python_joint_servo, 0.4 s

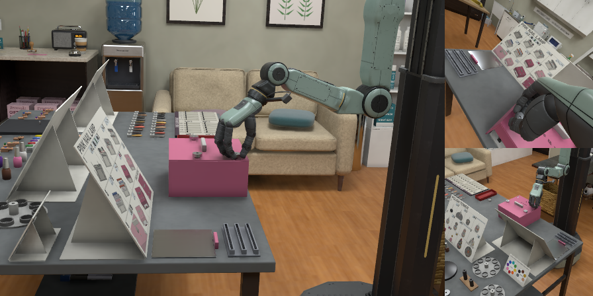R joints -8 -7 118 8 -74 -11, 503 108 135, 0 1 -100, 94 34 0, 15, tips 25 40 147, 27 71 148, 5 77 149, -16 73 145. Torso joints 733. Base. Camera 699 1607 577, -10 -96 -27, -100 9 4
arm.servo_j([-0.142, -0.125, 2.055, 0.134, -1.299, -0.198])
arm.gripper.move(0.015)
arm.move_thumb(0.025, 0.040, 0.147)
arm.move_index(0.027, 0.071, 0.148)
arm.move_middle(0.005, 0.077, 0.149)
arm.move_ring(-0.016, 0.073, 0.145)
torso.move(0.733)
base.move(0.000, 0.000, 0.000)

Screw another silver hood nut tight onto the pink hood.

arm.servo_j([-0.254, -0.133, 2.053, -0.134, -1.291, 0.217])
arm.gripper.move(0.000)
arm.move_thumb(0.023, 0.064, 0.139)
arm.move_index(0.026, 0.061, 0.144)
arm.move_middle(0.006, 0.068, 0.147)
arm.move_ring(-0.016, 0.072, 0.145)
